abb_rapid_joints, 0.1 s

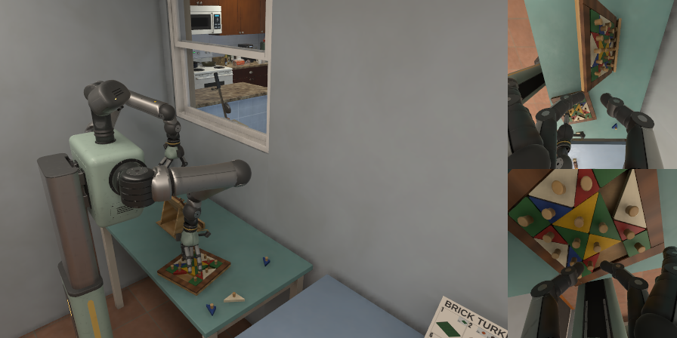R joints 88 11 -127 116 -53 -7 -74, 296 -47 78, -18 1 -98, -11 -99 1, 24, tips 0 -22 145, 23 100 131, 0 20 147, -23 100 131. L joints 131 53 -124 129 -75 19 -18, 419 264 344, 0 -1 -100, 100 0 0, 23, tips 0 22 145, 23 -103 129, 0 -19 146, -23 -101 131. Torso joints 816. Base. Camera -247 -1268 1091, 54 73 -41, 80 -59 1
T_ROB_R: MoveAbsJ [88.4,10.7,-127.5,115.9,-53.2,-7.1,-73.6], vmax, fine, tool0;
T_ROB_R: g_MoveTo 23.9;
T_ROB_R: Set_thumb [0.0,-22.0,145.0];
T_ROB_R: Set_index [23.0,99.8,131.2];
T_ROB_R: Set_middle [0.0,19.7,146.9];
T_ROB_R: Set_ring [-23.0,99.9,131.0];
T_ROB_L: MoveAbsJ [130.8,52.6,-123.7,128.9,-75.2,18.6,-18.2], vmax, fine, tool0;
T_ROB_L: g_MoveTo 23.4;
T_ROB_L: Set_thumb [0.0,21.6,144.7];
T_ROB_L: Set_index [23.0,-103.0,128.7];
T_ROB_L: Set_middle [0.0,-19.5,146.2];
T_ROB_L: Set_ring [-23.0,-100.9,130.7];
Set_torso [816.4];
Set_base [0.0,0.0,0.0];

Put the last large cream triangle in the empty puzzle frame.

T_ROB_R: MoveAbsJ [86.7,24.8,-126.1,117.9,-55.0,-8.8,-72.1], vmax, fine, tool0;
T_ROB_R: g_MoveTo 24.3;
T_ROB_R: Set_thumb [0.0,-21.6,145.0];
T_ROB_R: Set_index [23.0,102.8,129.2];
T_ROB_R: Set_middle [0.0,20.0,146.9];
T_ROB_R: Set_ring [-23.0,102.3,129.3];
T_ROB_L: MoveAbsJ [130.7,52.6,-123.7,129.0,-75.1,18.4,-18.1], vmax, fine, tool0;
T_ROB_L: g_MoveTo 23.8;
T_ROB_L: Set_thumb [0.0,21.3,144.6];
T_ROB_L: Set_index [23.0,-103.4,128.1];
T_ROB_L: Set_middle [0.0,-19.2,146.2];
T_ROB_L: Set_ring [-23.0,-102.6,129.6];
Set_torso [817.5];
Set_base [0.0,-0.2,0.0];
